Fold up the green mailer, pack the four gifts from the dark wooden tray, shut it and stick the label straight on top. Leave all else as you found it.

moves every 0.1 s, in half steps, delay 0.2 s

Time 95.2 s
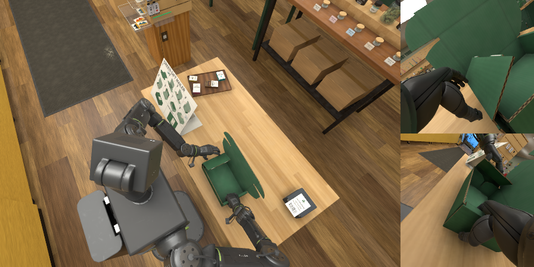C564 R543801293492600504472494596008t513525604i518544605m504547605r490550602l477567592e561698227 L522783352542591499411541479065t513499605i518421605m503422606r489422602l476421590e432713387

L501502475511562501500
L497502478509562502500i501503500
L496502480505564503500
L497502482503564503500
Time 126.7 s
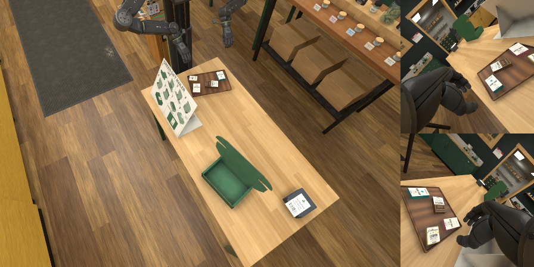C564 R478755516509599492563488424031t513517604i518561606m503561606r490562602l477563592e394684514 L545755552501599489472511595030t512483604i518439605m503439605r489438602l477436592e581715642

hold
hold
hold
R516520478502520501500t500499500i500501499m500502499r500501500l500501500
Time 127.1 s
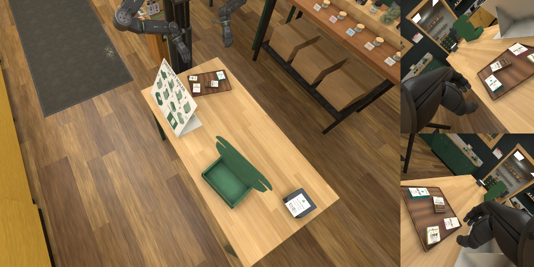C564 R478755517509599491563488424031t513517604i518561606m503561606r490562602l477563592e394684514 L545754553501599489472511595030t512483604i518439605m503439605r489438602l477436592e581715642

R534540452505538503500t500493500i500507499m500507499r500507500l500507500
R550556431507554504500t500488500i500512500m500513500r500512500l500512500
R558562422510562505500t500483500i500517500m500516500r500514500l500515498e605544475
R560562421510564505500t500482500i500518500m500518500r500517500l500514496e611544481
